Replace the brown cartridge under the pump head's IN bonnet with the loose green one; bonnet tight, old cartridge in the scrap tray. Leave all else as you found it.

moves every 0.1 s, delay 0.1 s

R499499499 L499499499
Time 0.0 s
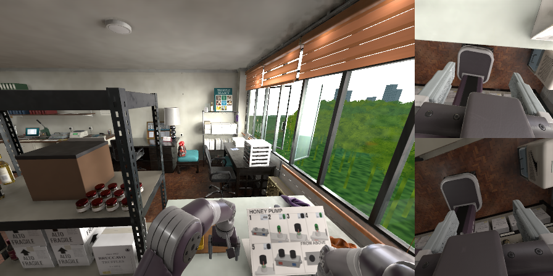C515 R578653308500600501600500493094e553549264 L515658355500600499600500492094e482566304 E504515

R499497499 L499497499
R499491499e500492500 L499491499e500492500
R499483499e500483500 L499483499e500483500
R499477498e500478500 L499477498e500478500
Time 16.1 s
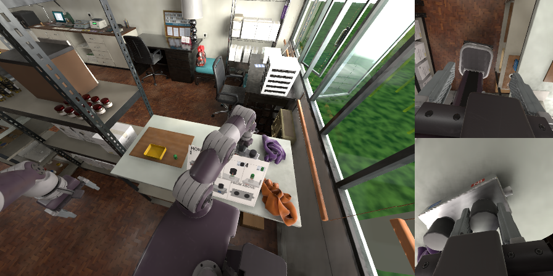C551 R559703386500600500435500576044e530594348 L379644285500600499537500593094e418552238 E431552

R499497499500506500511
R499498499500524500500
R500500499499544500500
R500500499499553500500
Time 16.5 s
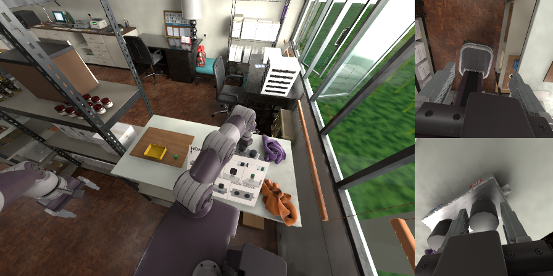C551 R559702387500600500457500590055e531595348 L380645285501600500537500593094e418553238 E431552

R500499499500554500500
R500499499500554500500
R500499498500555499500
R500499498500554499500
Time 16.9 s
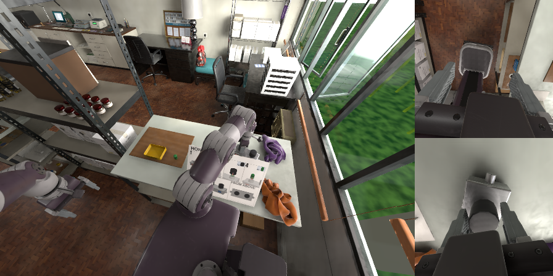C551 R559702387500600500526500596055e531595348 L380645285500600499537500593094e418553238 E431552

R499499499500554500500
R500499499500554500500
R500500499500554500500
R500499499500554500500
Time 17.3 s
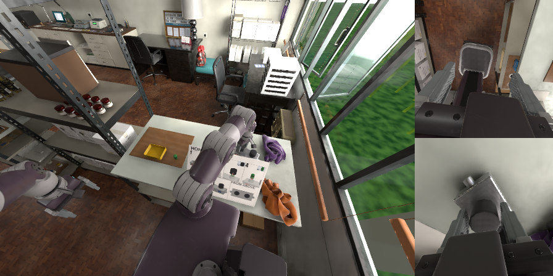C551 R559702387500600500589499546055e531595348 L380645285500600499537500593094e418553238 E431552

R499499499500554500500
R499499499500554500500
R500499499500555500500
R500499499500555500500
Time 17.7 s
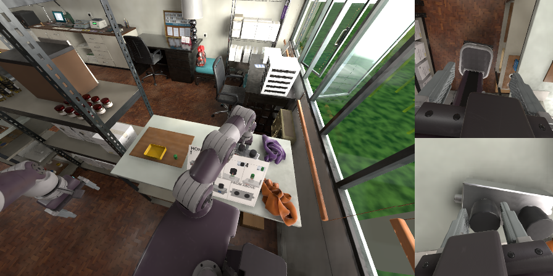C551 R559703387500600500594500467055e531595348 L380645285500600499537500593094e418553238 E431552

R500499499500554500500
R500499499500554500500
R500499499500554500500
R500499499500554500500
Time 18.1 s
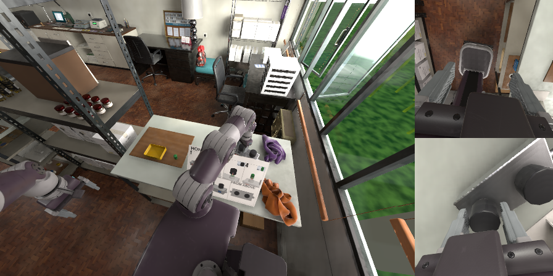C551 R559703387500600500530500405055e531595348 L380645285500600499537500593094e418553238 E431552

R500499499500554499500
R500499499500554499500
R499499499500554500500
R500499499500554500500
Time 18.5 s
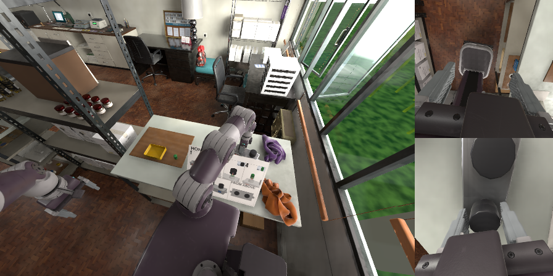C551 R559703387500600500451500413055e531595348 L380645285500600499537500593094e418553238 E431552

R500499499500554500500
R500499499500554500500
R500499499500554499500
R499499498500554499500
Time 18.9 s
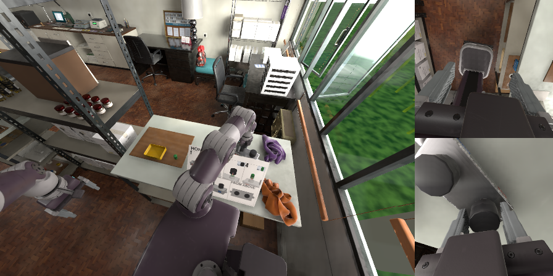C551 R559703387500600500403500476055e531595348 L380645285500600499537500593094e418553238 E431552

R499499499500551500500
R500499499500532500500
hold
hold
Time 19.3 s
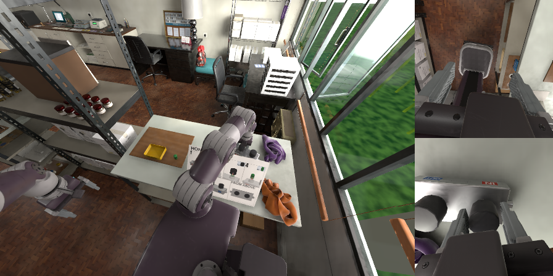C551 R559703387500600500406500533055e531595348 L380645285501600499537500593094e418553238 E431552

hold
R500498499500499500460
R500498499500495500460
R500499500500476500460
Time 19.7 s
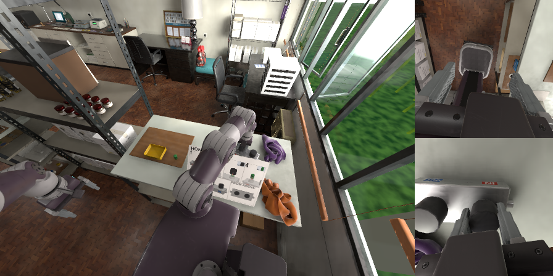C551 R559703386500600500405500531044e531595347 L380644285500600499537500593094e418553238 E431552

R500499500500456500490
R500498500501447500490
R500498500501445500490
R500498500500446500500
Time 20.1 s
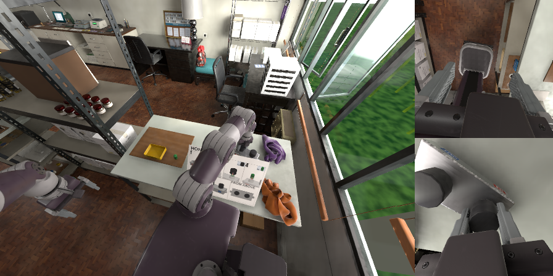C551 R559703387500600500408500460043e530595348 L380644285500600499537500593094e418553238 E431552

R500498500500446501500
R500498500500446501500
R500498500500446501500
R500498499500446501500
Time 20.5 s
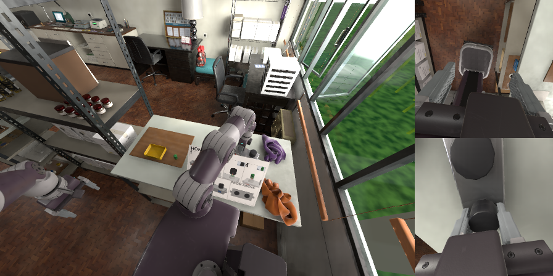C551 R559703387501600500466500406043e530595348 L380644285500600499537500593094e418553238 E431552

R500498499500445501500
R500498499500445501500e502499503 Le500501501
R500498500500446501500
R500498500500446501500
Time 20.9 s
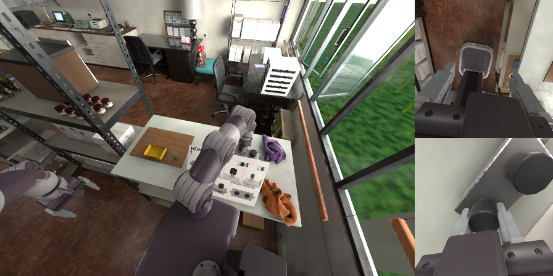C551 R559703387501600500546500411043e531595348 L380645285501600499537500593094e418553238 E431552

R500498500500446501500
R500498500500446501500
R500498500500446501500
R500498500500446501500
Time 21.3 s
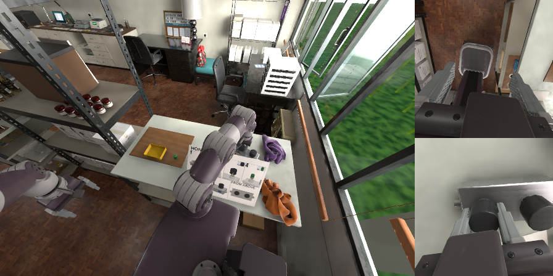C551 R559703387501600500593499464043e531595348 L380645285501600499537500593094e418553238 E431552

R500498500500446501500
R500498500500446501500
R500497500500445501500
R499497500500445501500
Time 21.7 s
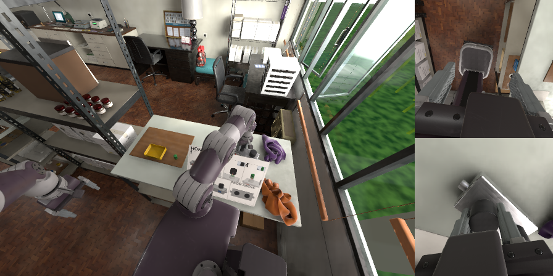C551 R559702387501600500585499553043e531595348 L380645285500600499537500593094e418553238 E431552

R499497500500446501500
R500497499500446501500
R500497499500446501500
R500497499499446501500
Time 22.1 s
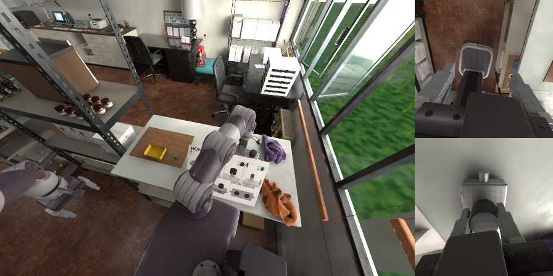C551 R559702387501600501530499596043e531594348 L380644285500600499537500593094e418553238 E431552

R500497499499446500500
R500497499500446500500
R500497499500449500500
R500497499500468500500
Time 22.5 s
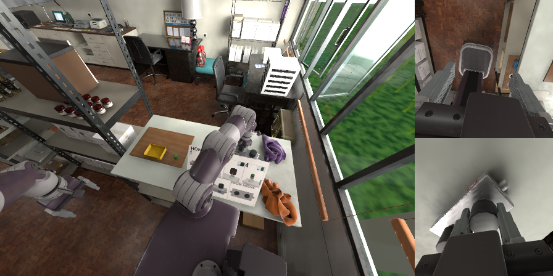C551 R559702386500600501443500582043e531594347 L380644285500600499537500593094e418553238 E431552

hold
hold
hold
R500499499
hold
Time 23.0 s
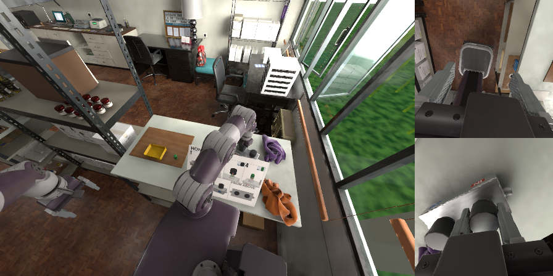C551 R559702386500600501436500577043e531594347 L380644285500600499537500593094e418553238 E431552

hold
hold
R500498499500501500515
R500497500500505500511
R499498499499524500500
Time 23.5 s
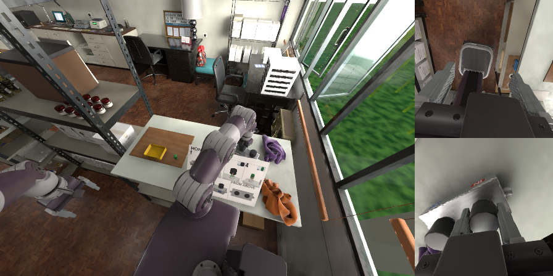C551 R559702387500600501437500578058e531594348 L380645285500600499537500593094e418553238 E431552

R499499499499543500500
R499499499500552500500
R500499498500554500500
R500499498500555500500
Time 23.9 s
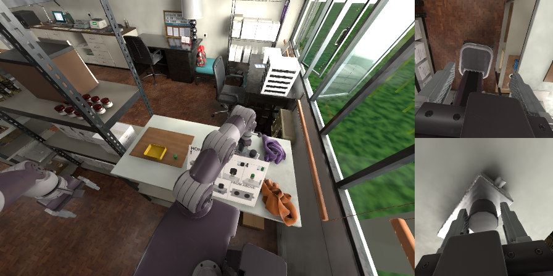C551 R559702387500600500496500600054e531594348 L380645285500600499537500593094e418553238 E431552

R500499499500555499500
R500499499500554499500
R500499499500554500500
R500499499500554500500
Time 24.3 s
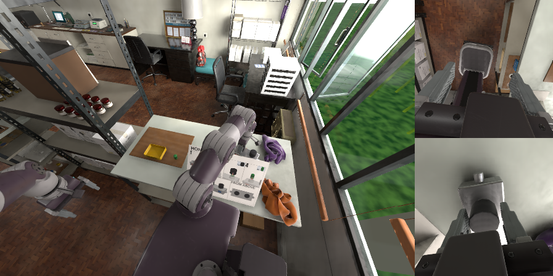C551 R559702387501600500563499578054e530594348 L380645285500600499537500593094e418553238 E431552

R500499499499554500500
R499499499500554500500
R499499499500554500500
R500499499500554500500
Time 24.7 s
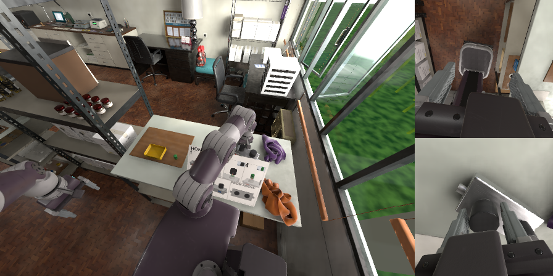C551 R559702387500600500600500507054e530595348 L380645285500600499537500593094e418553238 E431552

R500499499500554500500
R500499499500555500500
R500499499500554500500
R500499499500554500500
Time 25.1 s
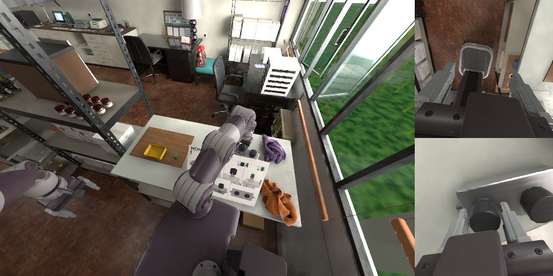C551 R559702387500600500573500432054e531595348 L380645285500600499537500593094e418553238 E431552

R500499499500554499500
R500499499500554499500
R499499499500554500500
R500499499500554500500
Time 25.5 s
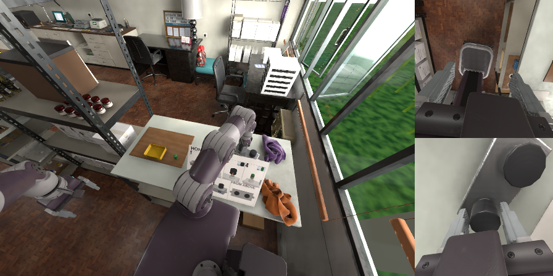C551 R559702387501600500500500400054e530595348 L380645285500600499537500593094e418553238 E431552

R500499499500554500500
R500499499500555500500
R500499499500555499500
R499499499500554499500
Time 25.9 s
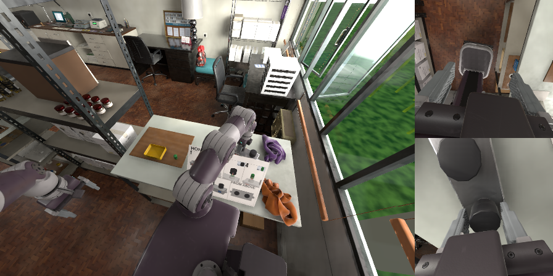C551 R559702387500600500420500440054e531595348 L380644285500600499537500593094e418553238 E431552

R499499499500554500500
R500499499500554500500
R500499499500550499500
R500499499500531499500
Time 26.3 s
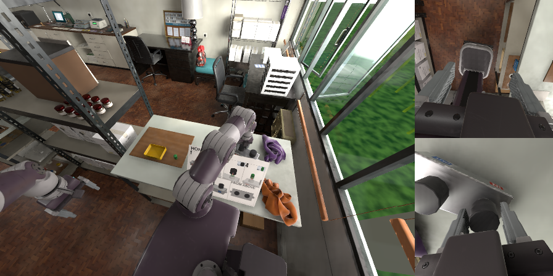C551 R559702387500600500401500516054e530595347 L380645285501600499537500593094e418553238 E431552

R500499499500511500500
hold
hold
R500499498500499500460
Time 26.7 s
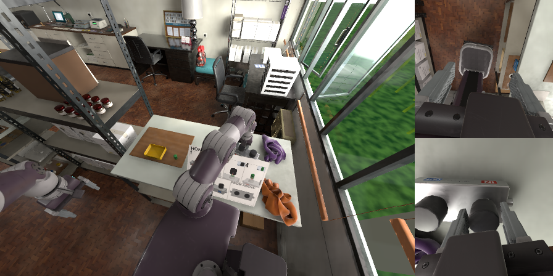C551 R559702387500600500406500534054e531595347 L380645285500600499537500593094e418553238 E431552

R500499498500494500460
R499499499500475500460
R499499499501456500500
R500498499501448500500
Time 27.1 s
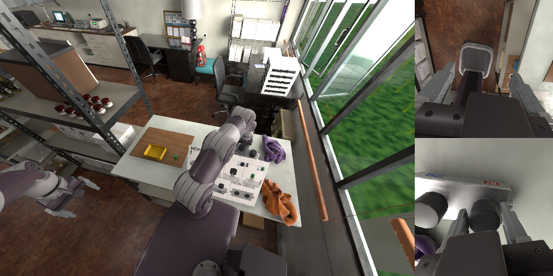C551 R559702387500600500400500509054e530595347 L380644285500600499537500593094e418553238 E431552

R500498499500447501500
R500498499500446500490
R500498499500446500490
R500498499500446501490
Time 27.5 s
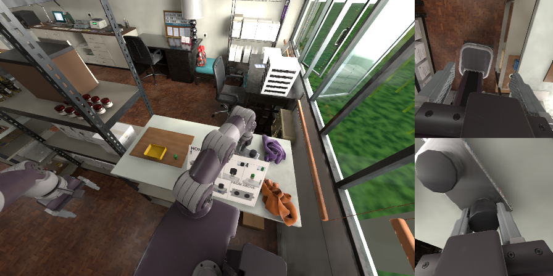C551 R559702387501600500418501442044e530595347 L380644285501600499537500593094e418553238 E431552

R500498499500445501500
R500498499500445501500
R500498500500446501500
R500498500500446501500
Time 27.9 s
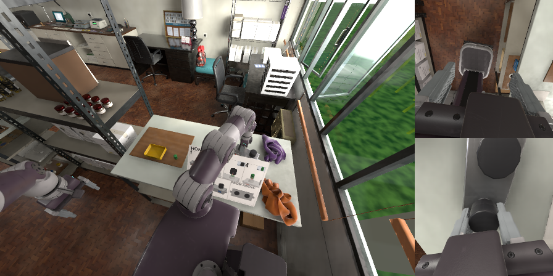C551 R559702387500600500487500401044e530595347 L380645285501600499537500593094e418553238 E431552

R500498500500446500500
R500498500500446500500
R500498500500446500500
R500498500500446500500
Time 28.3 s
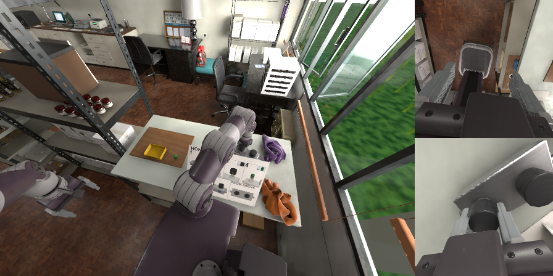C551 R559702387500600500571500429044e530595347 L380644285500600499537500593094e418553238 E431552

R500498500500445501500
R500498500500445501500
R500498501500446501500
R500498501500446501500
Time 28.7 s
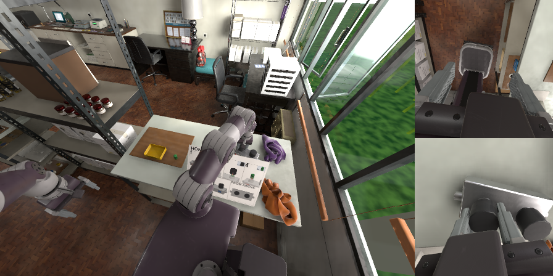C551 R559702387501600500600499494044e530595347 L380644285500600499537500593094e418553238 E431552

R500498501500446501500
R499498501500446501500
R499498500500446501500
R499497500500445501500
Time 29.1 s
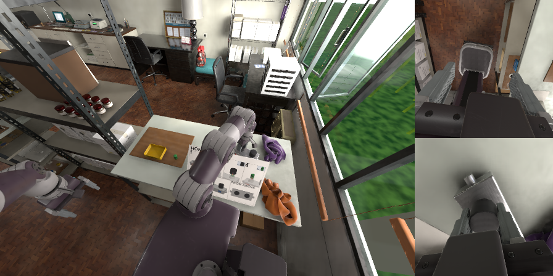C551 R559702387501600500565499576044e530595348 L380644285500600500537500593094e418553239 E431552

R499497500500445501500
R499497500500446501500
R499497500500446501500e502499503 Le500501501
R499497500500446501500
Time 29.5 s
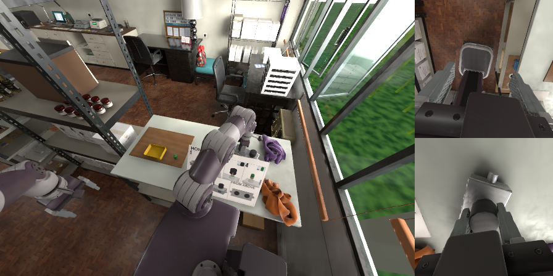C551 R559702387501600501489500599044e530594347 L380644285500600499537500593094e418553238 E431552

R499497500500450500500
R499497499500468500500
hold
hold
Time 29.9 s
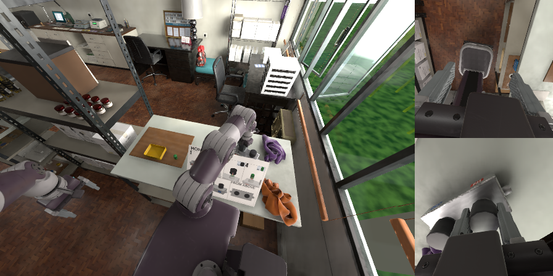C551 R559702387500600500437500577043e530594347 L379644285500600499537500593094e418553238 E431552

hold
R499497499500501500515
R499497499500505500511
R499499499500524500500
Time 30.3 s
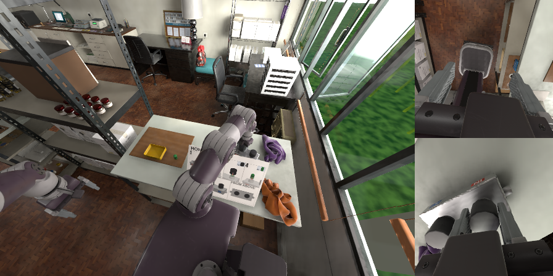C551 R559701387500600501437500577058e530594347 L379644285500600499537500593094e418553238 E431552

R500500499500544500500
R500500499499553500500
R500499499499554500500
R500499499500554500500
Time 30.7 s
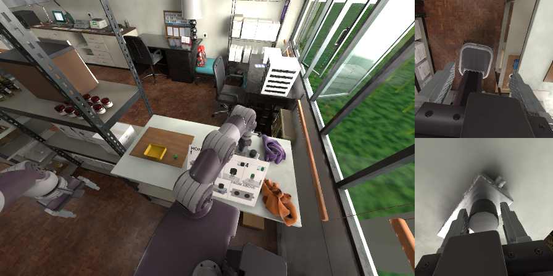C551 R559702387500600500486500599054e531594348 L380644285501600499537500593094e418553238 E431552

R500499499500554499500
R500499498500554499500
R500499499500554500500
R500499499500555500500
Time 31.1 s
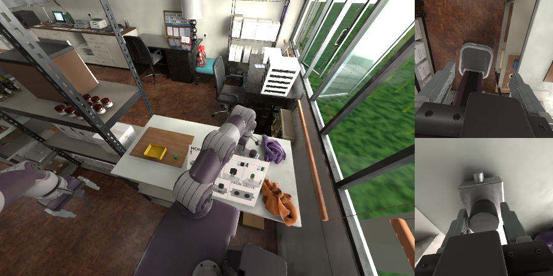C551 R559702387501600500562499578054e530594348 L380644285500600499537500593094e418553238 E431552

R499499499500555500500
R499499499500554500500
R500499499500554500500
R500499499500554500500
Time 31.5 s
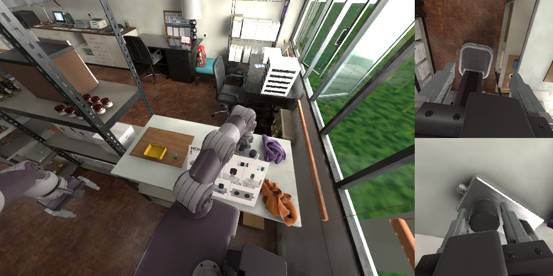C551 R559702387500600500600500497054e530594347 L380644285500600499537500593094e418553238 E431552

R500499498500554500500
R500499498500554500500
R500499499500554500500
R500499500500554500500
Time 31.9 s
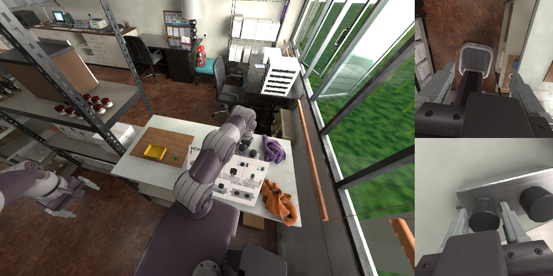C551 R559702387500600500566500425054e531594347 L380644285500600499537500593094e418553238 E431552

R499499499500554500500
R499499499500554500500
R500499499500554500500
R500499499500554500500
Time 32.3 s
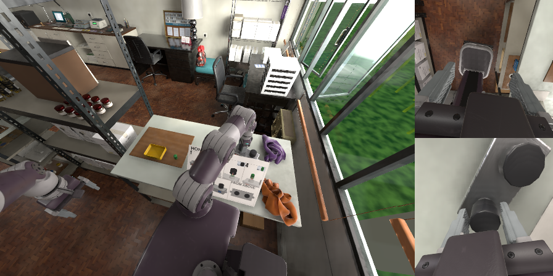C551 R559702387500600500501500400054e530594347 L380644285500600499537500593094e418553238 E431552

R500499498500554500500
R500499499500554499500
R500499499499554499500
R499499499500555500500
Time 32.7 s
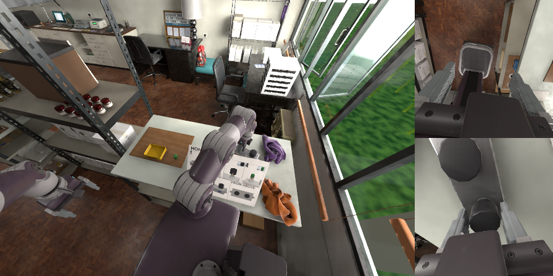C551 R559702387500600500421500439054e530595347 L380644285500600499537500593094e418553238 E431552

R499499499500555500500
R500499499500554500500
R500500499500550499500
R500499499500531499500
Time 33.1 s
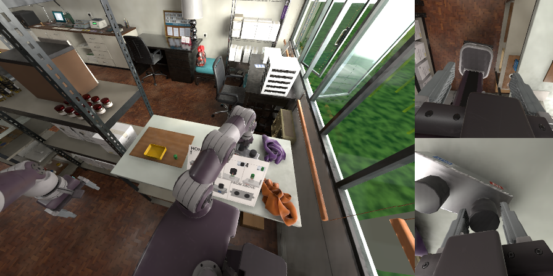C551 R559702387500600500401500516054e530595347 L380644285500600499537500593094e418553238 E431552

R500499499500511500500
hold
hold
R499499499500499500460
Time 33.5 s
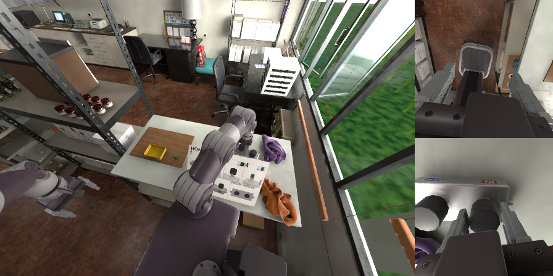C551 R559702387500600500406500534054e531595347 L380644285501600499537500593094e418553238 E431552

R499499499500494500460
R500498499500475500460
R500498499500456500490
R500498499501448500490
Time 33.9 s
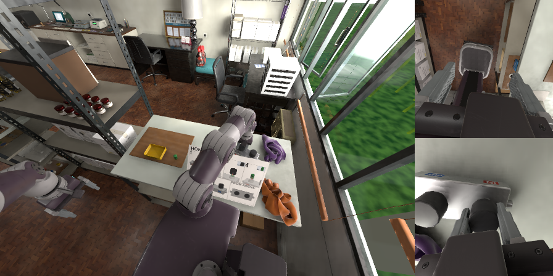C551 R559702387500600500400500509044e530595347 L380644285500600499537500593094e418553238 E431552

R500498499501446501490
R500498499500445501500
R500498499500446500500
R501498499500446501500
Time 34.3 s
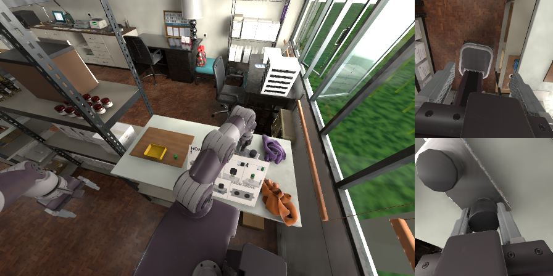C551 R559702387501600500425501434044e530595347 L380644285501600499537500593094e418553238 E431552

R501498499500446501500
R501498499500446501500
R501498500500445500500
R501498500500445500500
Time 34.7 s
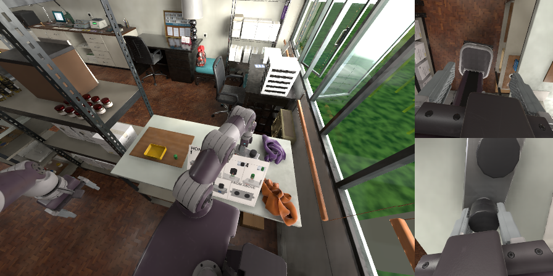C551 R559702387500600500487500401044e531595347 L380645285501600499537500593094e418553238 E431552

R501498500500446500500
R501498500500446500500
R501497500500446501500
R501497501500446501500
